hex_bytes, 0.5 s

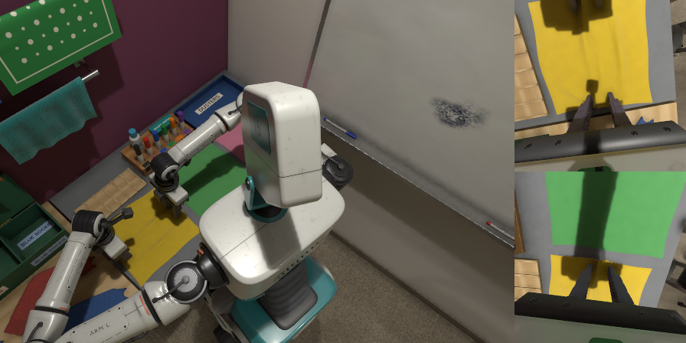R -202 1035 477, -4 100 -4, 74 0 -67, 37. L -337 1035 327, 4 100 5, 74 0 -67, 37. Base. Camera 1799, 7 85 53, 100 -8 0

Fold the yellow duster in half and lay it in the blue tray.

7FC7FA8007FE808802D108027FF806804804815CF0800800800
